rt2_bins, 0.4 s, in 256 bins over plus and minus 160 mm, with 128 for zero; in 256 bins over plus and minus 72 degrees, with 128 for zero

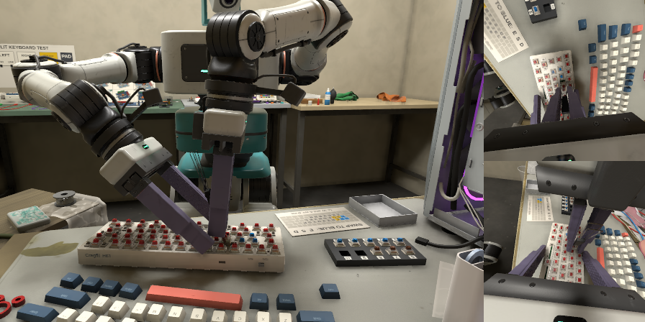R 584 4 39, 10 71 -69, 99 -6 8, 94. L 606 21 55, 7 -9 -99, 99 -6 8, 16. Base. Camera 1025 47 270, -96 2 -27, 1 100 1

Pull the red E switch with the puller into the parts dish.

0 129 128 131 128 128 128 67 128 128 131 128 128 128 255 128 128 128
